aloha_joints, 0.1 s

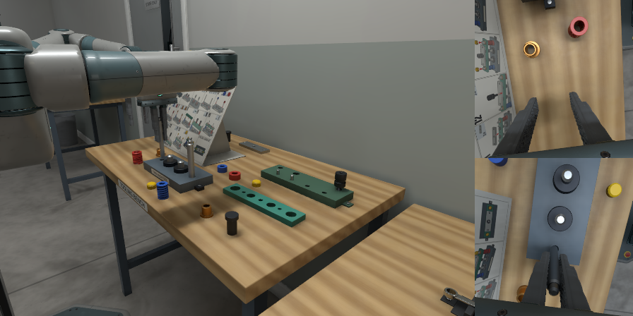R joints 91 4 -87 105 -89 93 8, 471 100 115, 0 -1 -100, -100 -6 0, 15. L joints 117 62 -117 127 98 -80 -25, 472 330 133, 0 0 -100, -100 -6 0, 52. Torso joints 661. Base. Camera 81 -902 399, 55 76 -33, 81 -59 0
[2.043, 1.076, -2.044, 2.214, 1.711, -1.404, -0.437, 0.40, 1.580, 0.071, -1.527, 1.837, -1.554, 1.619, 0.134, 0.12, 0.661, 0.000, 0.000, 0.000]

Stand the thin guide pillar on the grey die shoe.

[2.043, 1.076, -2.044, 2.215, 1.710, -1.404, -0.436, 0.40, 1.575, 0.065, -1.529, 1.841, -1.559, 1.614, 0.143, 0.00, 0.661, 0.000, 0.000, 0.000]
